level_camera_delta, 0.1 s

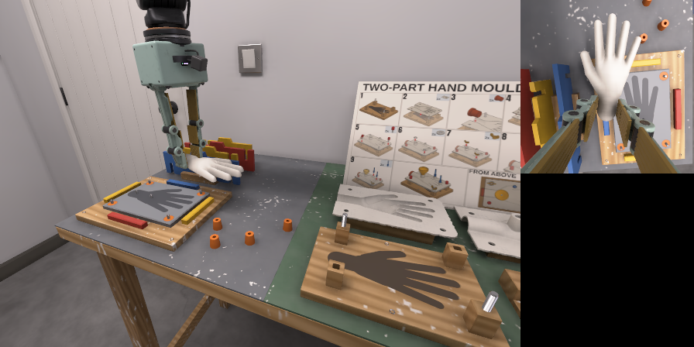R -180 192 551, 2 100 0, -59 1 -81, 35. Camera 308, -1 41 91, 100 2 0

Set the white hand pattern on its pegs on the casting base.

R441515487499486502465
